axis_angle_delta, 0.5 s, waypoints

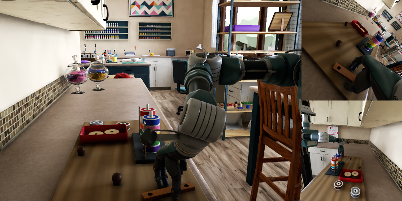R 450 191 28, 0 0 -100, 57 -82 0, 45, tips 15 17 125, 24 77 125, 7 77 126, -10 40 66, -21 39 59. Base. Camera 373 745 366, 21 -95 -22, -98 -21 0

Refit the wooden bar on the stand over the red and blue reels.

position: -0.1 0.0 -0.1; rotation: 0.67 -0.55 0.51 0.1; gripper: 4.2; thumb: 0.0 0.1 0.0; index: -0.1 -0.2 0.0; middle: 0.0 -0.2 -0.1; ring: -0.1 0.0 0.0; little: 0.0 0.0 0.0
